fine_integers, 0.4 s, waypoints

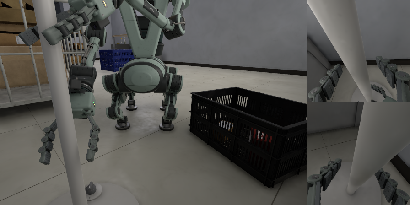R 829 -103 255, 76 11 -64, 15 -99 0, 84. L 828 -114 507, 73 -46 -50, -53 -85 0, 84. Camera 1146 105 487, -95 -4 -31, -4 100 -1
82901,-10315,25516,-27861,-2043,-12993,8402,82800,-11353,50706,24077,-6944,13865,8377

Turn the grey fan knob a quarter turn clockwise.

82900,-10327,25543,-27867,-2041,-12989,4399,82803,-11363,50714,24118,-6874,13888,4490
